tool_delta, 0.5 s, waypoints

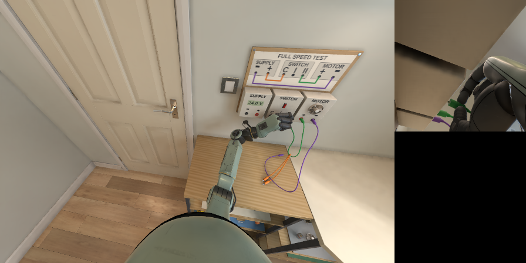R 466 429 495, 100 6 1, 6 -97 -23, 0, tips 22 44 128, 26 68 130, 8 54 76, -14 52 67. Base. Camera 704, 0 70 71, 100 0 0

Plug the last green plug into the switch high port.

R504500499500500500500t503509496i501491495m500500500r500500500
